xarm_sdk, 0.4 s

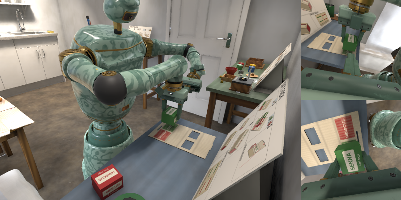R 469 -61 65, -1 0 -100, -100 -1 1, 57. L 461 63 99, 2 -93 -38, -100 -2 0, 0. Base. Camera 750 -671 456, -48 76 -44, 84 54 2
right.set_servo_cartesian([468.9, -61.0, 65.3, 179.7, 0.0, -89.2])
right.set_gripper_position(440)
left.set_servo_cartesian([461.2, 62.7, 99.1, 179.3, -67.8, -88.3])
left.set_gripper_position(0)
base.move(0.0, 0.0, 0.0)

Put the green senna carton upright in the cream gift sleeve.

right.set_servo_cartesian([468.4, -59.8, 42.6, 179.7, 0.0, -89.7])
right.set_gripper_position(417)
base.move(0.2, 0.0, 0.0)
